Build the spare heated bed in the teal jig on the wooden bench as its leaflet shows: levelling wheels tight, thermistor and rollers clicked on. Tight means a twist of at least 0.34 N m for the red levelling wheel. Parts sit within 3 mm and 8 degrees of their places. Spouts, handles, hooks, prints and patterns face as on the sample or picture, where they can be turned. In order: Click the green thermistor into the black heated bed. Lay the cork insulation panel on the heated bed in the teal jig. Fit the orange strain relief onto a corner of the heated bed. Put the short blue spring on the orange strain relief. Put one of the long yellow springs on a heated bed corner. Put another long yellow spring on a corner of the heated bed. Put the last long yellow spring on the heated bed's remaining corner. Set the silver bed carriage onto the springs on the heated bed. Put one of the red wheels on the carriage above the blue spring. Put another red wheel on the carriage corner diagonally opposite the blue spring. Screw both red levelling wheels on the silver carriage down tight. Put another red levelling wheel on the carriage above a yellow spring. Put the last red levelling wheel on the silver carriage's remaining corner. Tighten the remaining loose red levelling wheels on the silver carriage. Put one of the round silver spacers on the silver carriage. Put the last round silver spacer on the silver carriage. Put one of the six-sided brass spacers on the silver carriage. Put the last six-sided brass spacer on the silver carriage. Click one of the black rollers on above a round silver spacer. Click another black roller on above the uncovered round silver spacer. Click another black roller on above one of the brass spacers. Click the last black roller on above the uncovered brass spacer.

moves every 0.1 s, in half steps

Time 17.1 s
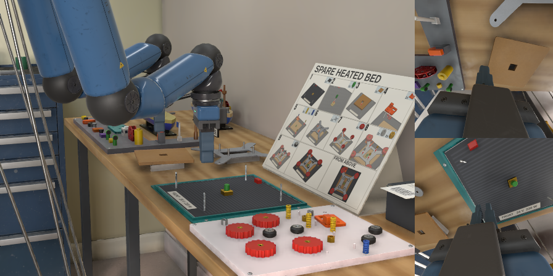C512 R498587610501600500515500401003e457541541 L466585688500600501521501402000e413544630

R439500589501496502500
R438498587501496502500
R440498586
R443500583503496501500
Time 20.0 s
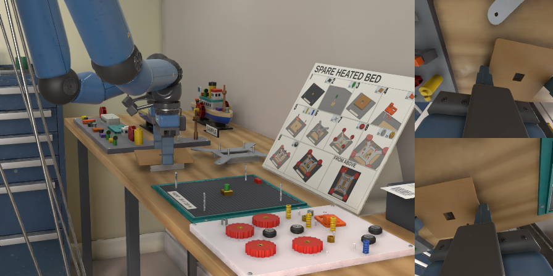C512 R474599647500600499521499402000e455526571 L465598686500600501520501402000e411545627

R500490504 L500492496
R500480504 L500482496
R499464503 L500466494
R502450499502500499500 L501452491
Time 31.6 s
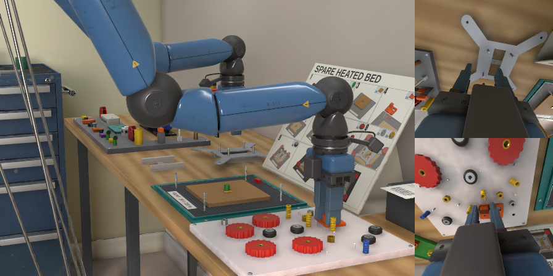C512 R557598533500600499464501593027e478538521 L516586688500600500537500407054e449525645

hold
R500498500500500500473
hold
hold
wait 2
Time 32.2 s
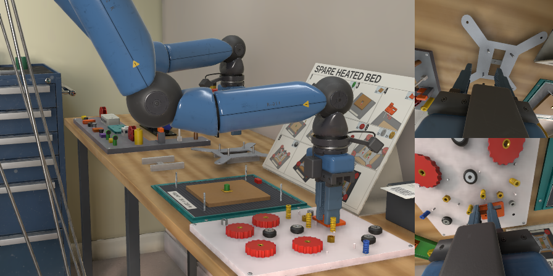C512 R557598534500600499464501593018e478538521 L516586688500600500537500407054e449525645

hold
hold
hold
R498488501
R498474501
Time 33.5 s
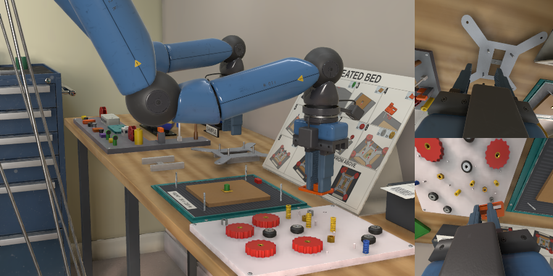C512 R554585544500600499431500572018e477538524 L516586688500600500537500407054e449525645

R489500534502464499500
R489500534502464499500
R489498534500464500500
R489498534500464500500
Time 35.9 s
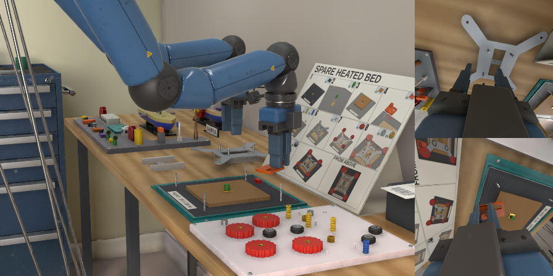C512 R540585591500600500437501423018e476535542 L516586688500600500537500407054e449525645

R489500534500464500500
R489498534500464500500
R489498534500464500500
R489500534500466500500
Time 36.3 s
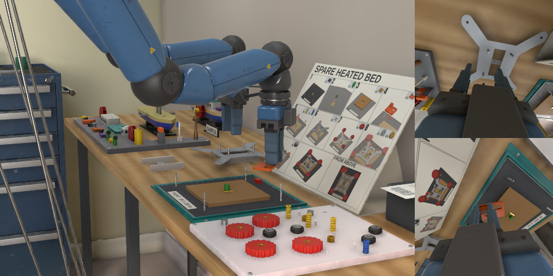C512 R537585598500600500461500408018e477533546 L516586688500600500537500407054e449525645

R489498534500466500500
R489498534500464500500
R489500534501464502500
R489500534501464502500
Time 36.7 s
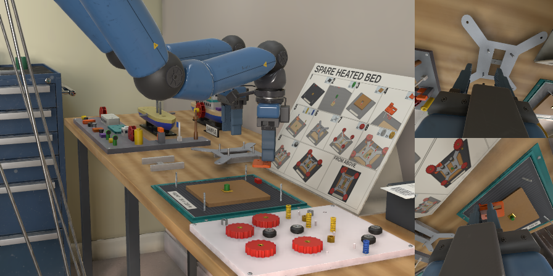C512 R535585606500600500488500401018e478531550 L516586688500600500537500407054e449525645

R489498534502464499500
R489498534502464499500
R489498534500464500500
R489500534500464500500
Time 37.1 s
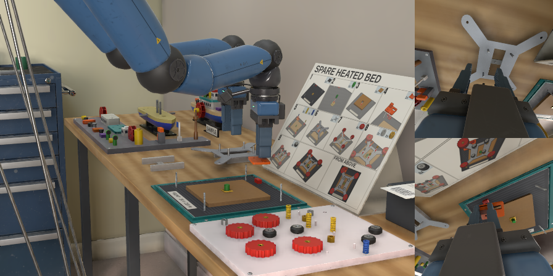C512 R533585614500600500516500401018e478528555 L516586688500600500537500407054e449525645

R489500534500466500500
R490498531500468500500
R494498517500480500500
hold
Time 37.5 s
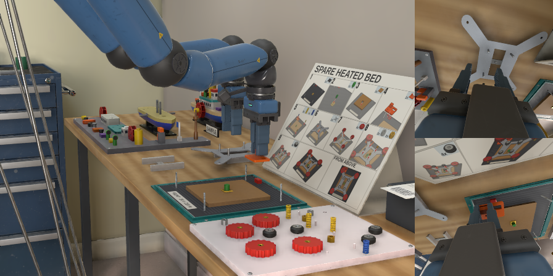C512 R531585619500600500534500406018e479525559 L516586688500600500537500407054e449525645

hold
hold
hold
R500502504500496500500
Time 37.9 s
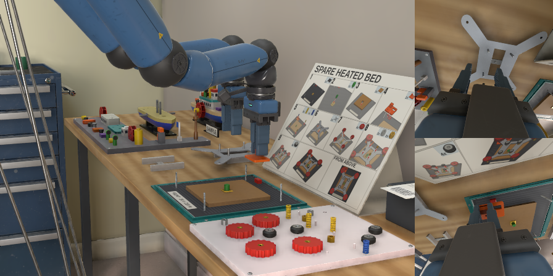C512 R531585619500600500534500406018e479525559 L516586688500600500537500407054e449525645

R496504508500492500500
R498502505
hold
hold
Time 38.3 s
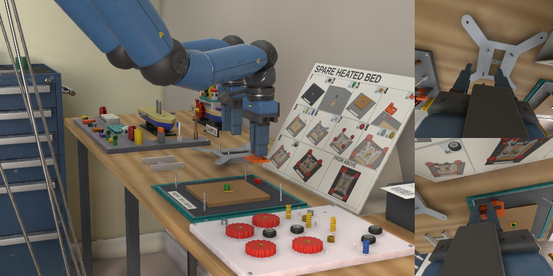C512 R531586620500600500537500407018e479525559 L516586688500600500537500407054e449525645

R492506496
R485514495499502498500
R488516496
R493514498500502500500
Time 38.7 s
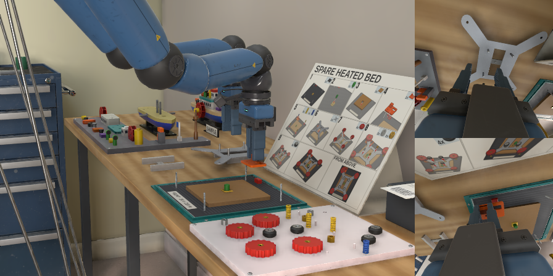C512 R529589619500600500536500407018e477526558 L516586688500600500537500407054e449525645

R496516500
R497522499
R499534498
R502540499
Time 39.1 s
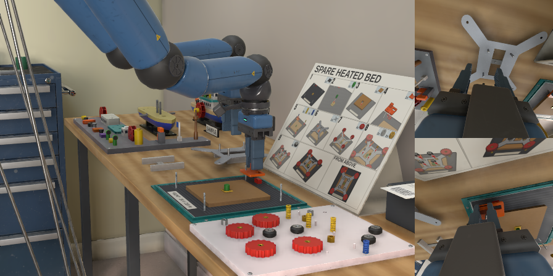C512 R528595619500600500536500407018e477526558 L516586688500600500537500407054e449525645

R500532500
R500520500
hold
hold
hold
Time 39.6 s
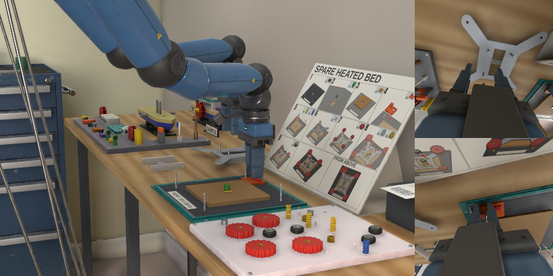C512 R529599619500600500536500407018e478526559 L516586688500600500537500407054e449525645

R500500500500500500513
hold
hold
hold
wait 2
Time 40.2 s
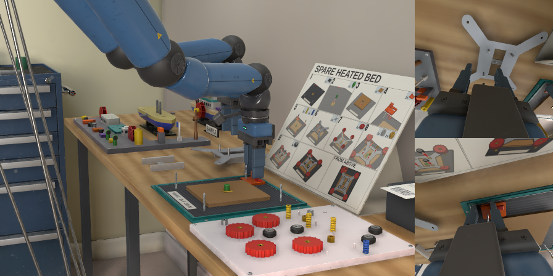C512 R528599620500600500536500407030e478526559 L516586688500600500537500407054e449525646

R500494496
R500484496
R502464495
R504444492
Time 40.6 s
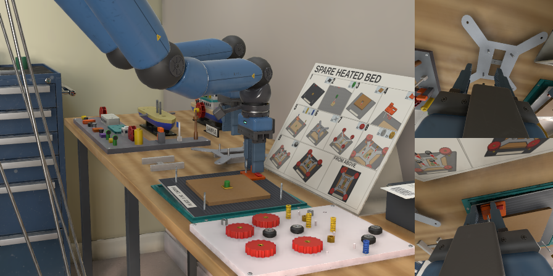C512 R528594619500600501536501407030e477526558 L516586688500600500537500407054e449525646

R506442483497498499500
R511458466497492499500
R516478445500486500492
R525490423500480500500
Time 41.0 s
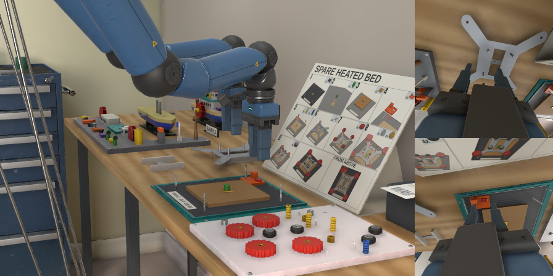C512 R531586610500600500543500410031e476530553 L516586688500600500537500407054e449525645

R530498408498476501500
R530500403500476500500
R530500403500476500500
R530502403498476501500
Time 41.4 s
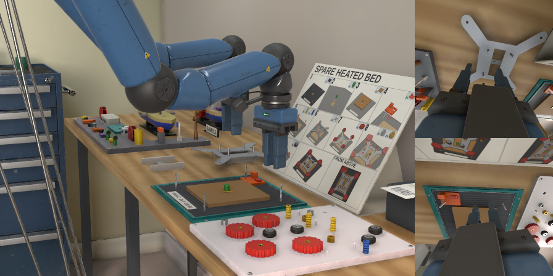C512 R538586588500600500559500420023e475535542 L516586688500600500537500407054e449525646

R530502403498474501500
R532500403500474500500
R532500403499476498500
R529500402499476498500
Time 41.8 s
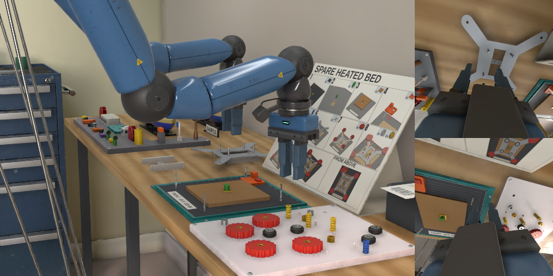C512 R545586567501600500574500433023e474538532 L516586688500600500537500407054e449525646

R529500402498474501500
R532500403498474501500
R532500403500476500500
R530500403499476498500
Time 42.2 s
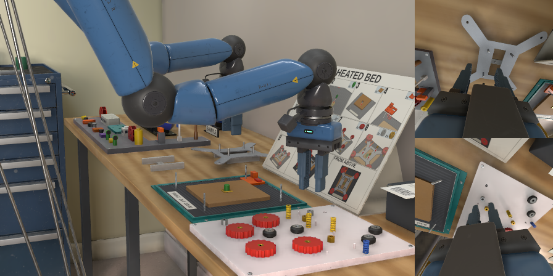C512 R552586545500600501585500448023e475539525 L516586688500600500537500407054e449525645

R530500403497474499500
R532500403498474501500
R532500403500476500500
R532498403499476498500
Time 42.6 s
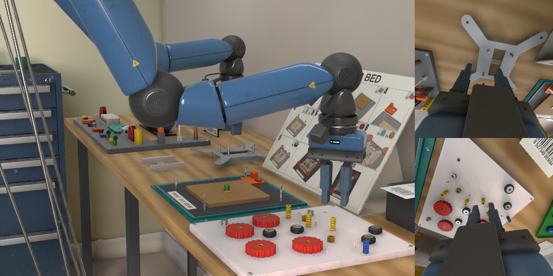C512 R559587523500600500594500466023e479538518 L516586688500600500537500407054e449525646

R529498406499476498500
R527500413500478500500
R523500425498480501500
R520498439497484499500
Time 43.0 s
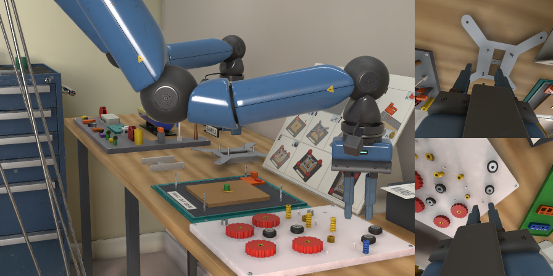C512 R565587504500600500598500482023e485535512 L516586688500600500537500407054e449525645

R514500456499490498500
R509498473500494500500
R503498486500496500500
hold
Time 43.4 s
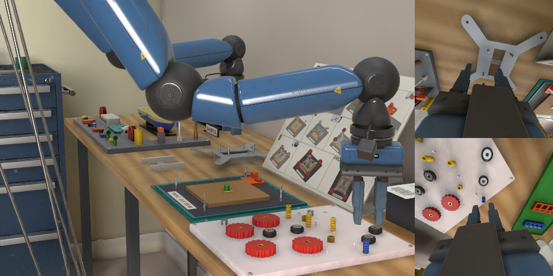C512 R567587499500600501599500486023e488533509 L516586688500600500537500407054e449525645

hold
R500500500
hold
R500506500
R500516500498500501500
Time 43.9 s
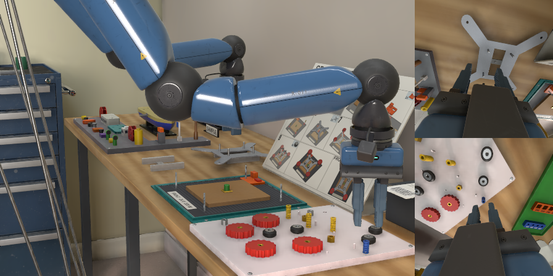C512 R567588499500600500599500486023e487533509 L516586688500600500537500407054e449525645

R498528501
R501540502
R500540500
R500528500
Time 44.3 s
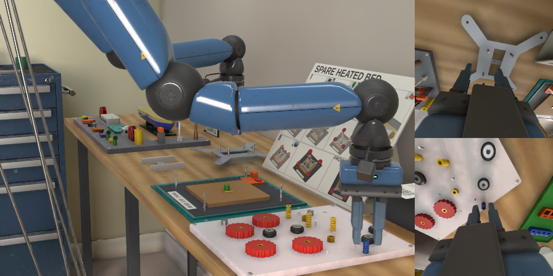C512 R567596499500600500599500486023e488533509 L516586688500600500537500407054e449525645

R500514500
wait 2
R498500501500500500477
R498500501
hold
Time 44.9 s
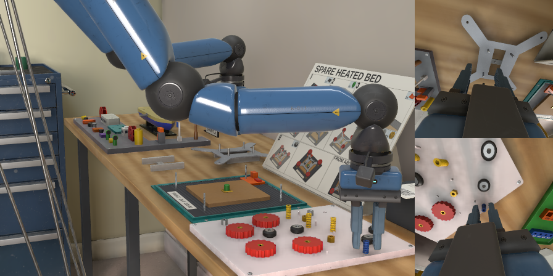C512 R567597499500600500599500486023e488533509 L516586688500600500537500407054e449525645

hold
hold
hold
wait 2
R500488500
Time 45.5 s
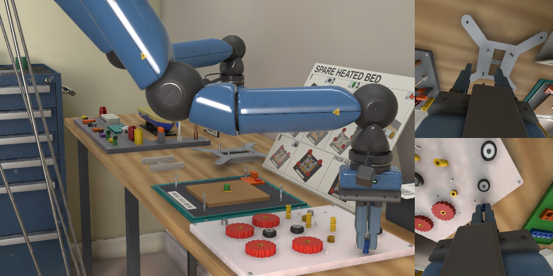C512 R567597499500600500599500486009e488533509 L516586688500600500537500407054e449525645

R500472500
R498454505
R493442515500504500500
R484454538501510502500
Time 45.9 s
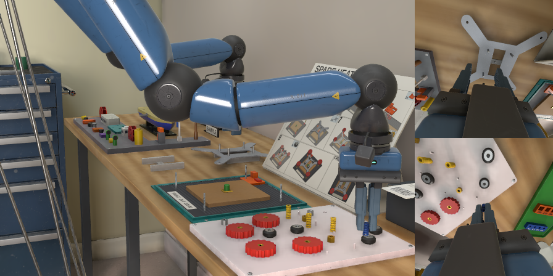C512 R566588501500600499599499485009e487534510 L516586688500600500537500407054e449525645

R474476563501516502500
R468490585500522500500
R464498597500524500500
R463500601500524500500
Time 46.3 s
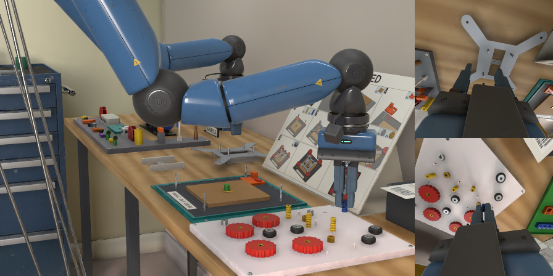C512 R560584518500600499595500470009e480537516 L516586688500600500537500407054e449525645

R463500601500526500500
R462500599503526501500
R462500599503526501500
R461500602503526501500
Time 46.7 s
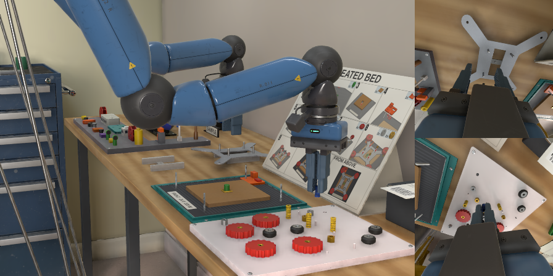C512 R551584541500600499587500451009e475539523 L516586688500600500537500407054e449525645

R461500602500526500500
R463500601500526500500
R463500601502526499500
R463498601502526499500
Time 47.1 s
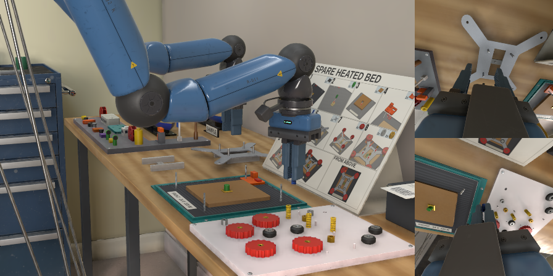C512 R543585564500600499576499435009e472540530 L516586688500600500537500407054e449525645

R462498599503526501500
R462500599503526501500
R463500601500526500500
R463500601500526500500
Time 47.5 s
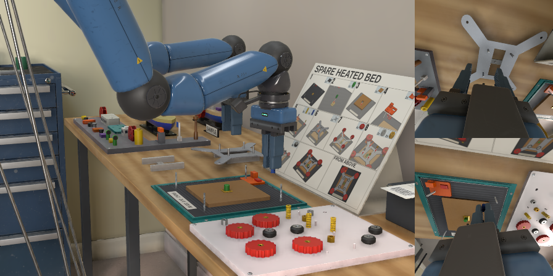C512 R535585586500600499561499421009e472538539 L516586688500600500537500407054e449525645

R462498599503526501500
R463498595503524501500
R466498587500522500500
R473500572500518500500
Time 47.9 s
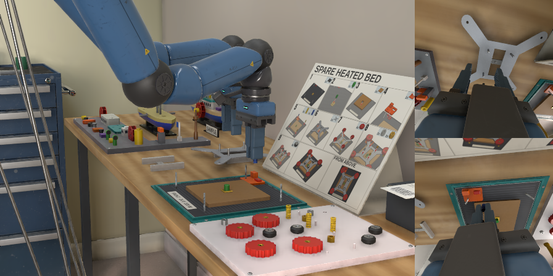C512 R527585608500600499546500411009e473533550 L516586688500600500537500407054e449525645

R479500557502514499500
R486502537502510499500
R492504518500506500500
R498502505
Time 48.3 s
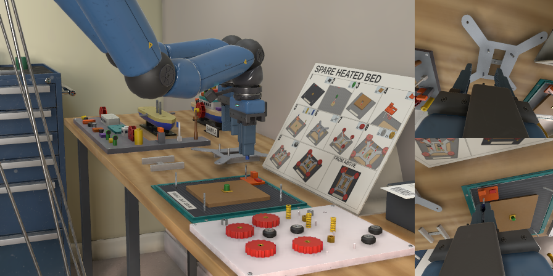C512 R523585617500600500538500408009e473530555 L516586688500600500537500407054e449525645

hold
R500498500
hold
hold
R504500500
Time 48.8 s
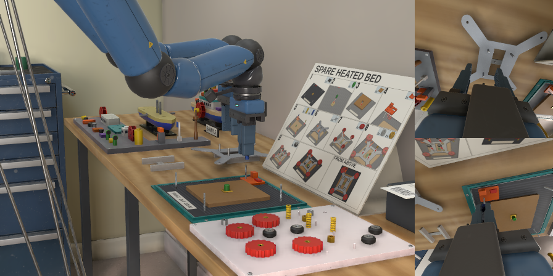C512 R523585617500600500538500408009e473530555 L516586688500600500537500407054e449525645

R508500504
hold
hold
hold
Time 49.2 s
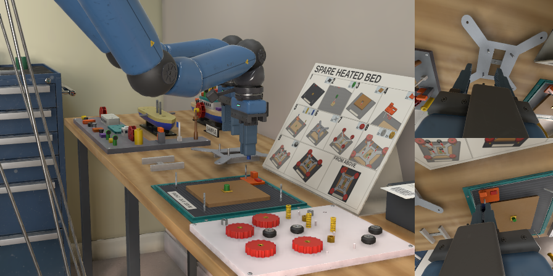C512 R524585617500600500538500408009e474530556 L516586688500600500537500407054e449525645

R497506497502500499500
R492512495
R492514495
R494514496
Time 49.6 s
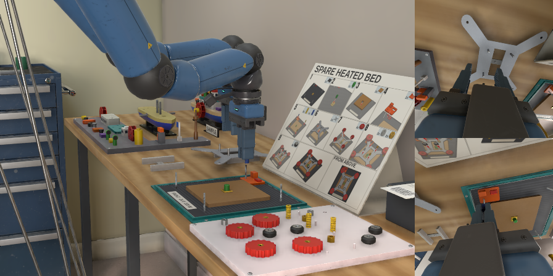C512 R523588617500600500538500408009e472531554 L516586688500600500537500407054e449525645

R497516499
R500520500
R500528500
R500534500
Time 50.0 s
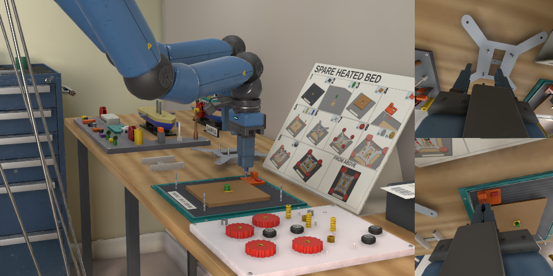C512 R523594616500600500538500408009e472531554 L516586688500600500537500407054e449525645

R499528498
R500518500
R500508500
hold
hold
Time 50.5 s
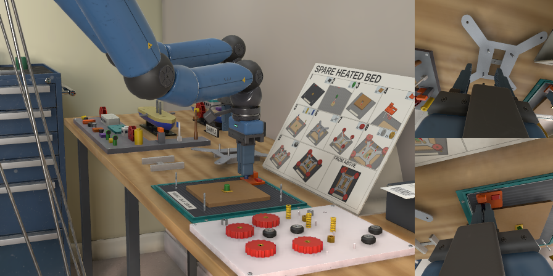C512 R523597617500600500538500408009e472531554 L516586688500600500537500407054e449525645

R500500500500500500514
hold
hold
hold
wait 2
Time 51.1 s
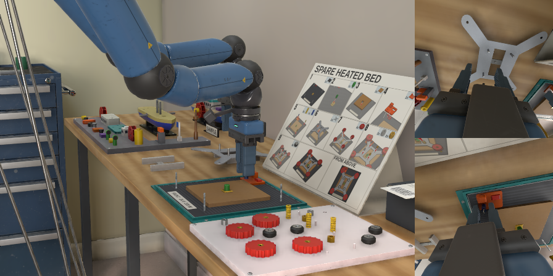C512 R523597617500600500538500408023e473531554 L516586688500600500537500407054e449525645

R499492498
R499482498
R499468498
R502452493
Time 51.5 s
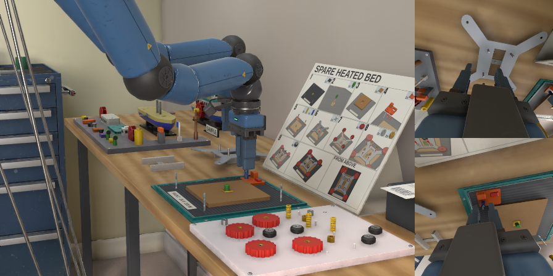C512 R523592616500600501538500408023e472531554 L516586688500600500537500407054e449525645

R505452474
R512470451
R515488426
R521498409
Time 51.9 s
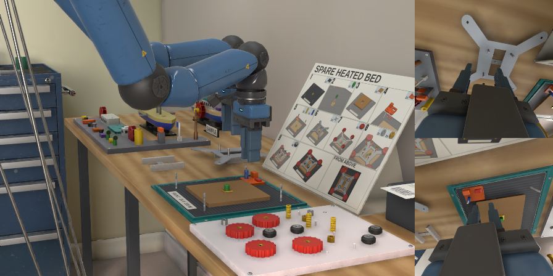C512 R526586604500600501538501408023e471535547 L516586688500600500537500407054e449525646

R524502399
R524500397
R522500400
R522500400
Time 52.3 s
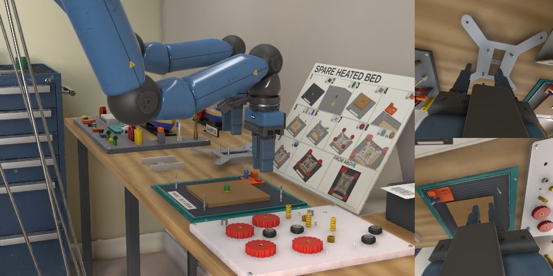C512 R531586581500600501538501408023e467540535 L516586688500600500537500407054e449525645

R524502397
R524502397498500501500
R523500402
R523500408
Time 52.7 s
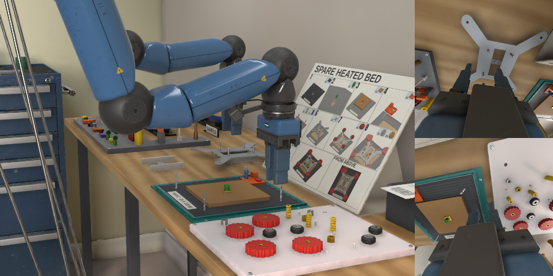C512 R536586558500600501538501408023e465542527 L516586688500600500537500407054e449525646

R519500418
R513500433
R510500453
R508500471
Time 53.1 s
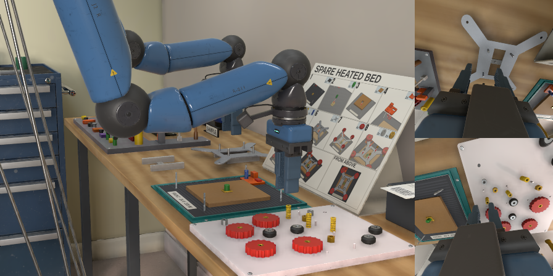C512 R539586545500600501538501408023e464543522 L516586688500600500537500407054e449525645

R504500483
hold
hold
hold
R500510500
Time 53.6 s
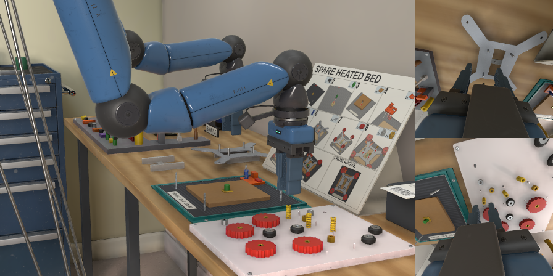C512 R540587544500600500538500408023e464543522 L516586688500600500537500407054e449525645

R500522500
R500534500
R500540500
R500532500
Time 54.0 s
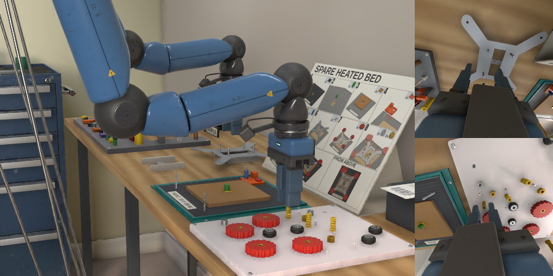C512 R540594544500600500538500408023e464543522 L516586688500600500537500407054e449525645

R500520500
R500510500
hold
hold
R498498501500500500477
